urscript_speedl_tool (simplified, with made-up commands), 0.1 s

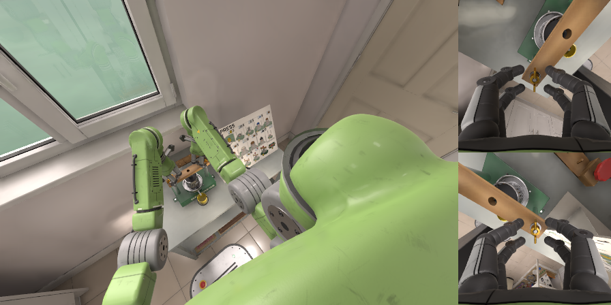R -121 639 429, 0 100 0, 31 0 95, 34, tips 18 -25 147, 18 25 146, -18 25 147, -18 -25 147. L -259 640 330, 0 100 -1, 93 0 -36, 33, tips 19 24 147, 18 -25 147, -18 -25 147, -18 25 146. Base. Camera 851, 0 81 59, 100 0 0

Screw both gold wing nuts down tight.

right: speedl(in_tool([0.000, 0.000, 0.000, 0.00, 0.00, 0.00]), a=5)
right: rq_move(205)
right: set_thumb([0.000, 0.000, 0.000])
right: set_index([0.000, 0.000, 0.000])
right: set_middle([0.000, 0.000, 0.000])
right: set_ring([0.000, 0.000, 0.000])
left: speedl(in_tool([-0.008, 0.003, 0.001, 0.00, -0.01, -0.05]), a=5)
left: rq_move(209)
left: set_thumb([0.000, 0.000, 0.000])
left: set_index([0.000, 0.000, 0.000])
left: set_middle([0.000, 0.000, 0.000])
left: set_ring([0.000, 0.000, 0.000])
set_base([0.000, 0.000, 0.00])
